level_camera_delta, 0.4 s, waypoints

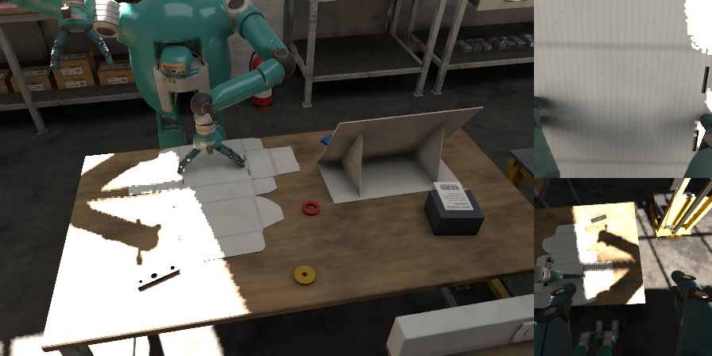R -526 541 1121, 10 82 -56, -99 1 -17, 126, tips 0 -75 146, 12 74 147, -12 74 147. L -188 905 1074, 4 99 -14, -98 1 -18, 126, tips 0 102 125, 12 -102 129, -12 -105 127. Base. Camera 902, 0 66 75, 100 0 0

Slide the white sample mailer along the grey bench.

R500500499500500500500t500500500i500500500m500500500 L448509514501500499500t500500500i500500500m500505504 B500500500
